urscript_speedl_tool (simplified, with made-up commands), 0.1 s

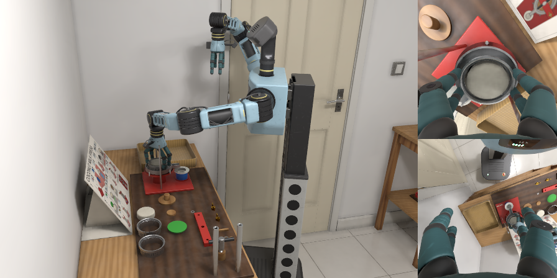R 45 441 1839, 0 100 0, -13 0 -99, 112, tips 19 -66 131, 19 66 131, -19 66 131, -19 -66 131. L -230 842 1651, -1 100 0, -85 -1 53, 81, tips 19 48 131, 19 -49 131, -19 -49 131, -19 48 132. Base. Camera 967, 0 40 92, 100 -1 0

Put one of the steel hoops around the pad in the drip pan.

right: speedl(in_tool([0.000, 0.000, 0.000, 0.00, 0.00, 0.00]), a=5)
right: rq_move(0)
right: set_thumb([0.000, 0.000, 0.000])
right: set_index([0.000, 0.000, 0.000])
right: set_middle([0.000, 0.000, 0.000])
right: set_ring([0.000, 0.000, 0.000])
left: speedl(in_tool([0.000, 0.000, 0.000, 0.00, 0.00, 0.00]), a=5)
left: rq_move(60)
left: set_thumb([0.006, 0.125, -0.007])
left: set_index([-0.010, -0.173, -0.009])
left: set_middle([-0.010, -0.184, -0.009])
left: set_ring([-0.010, 0.174, -0.008])
set_base([0.000, 0.000, 0.00])
